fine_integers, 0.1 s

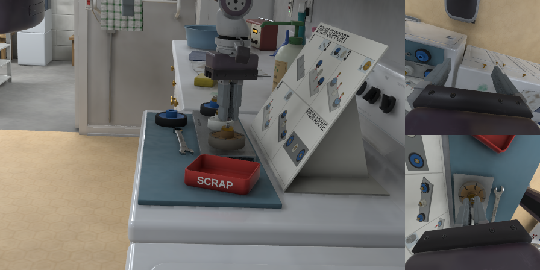R 552 -296 93, 0 0 -100, -98 -20 0, 12. L 355 184 252, 0 0 -100, 0 100 0, 94. Base. Camera 325 -1400 370, 15 95 -28, 99 -14 6
55156,-29640,9280,24358,-19820,71,1195,35545,18417,25176,5,31367,-27,9400,0,0,0

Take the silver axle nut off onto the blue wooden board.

55220,-29602,9577,24353,-19828,71,0,35575,18414,25172,5,31369,-30,9400,10,-4,-1
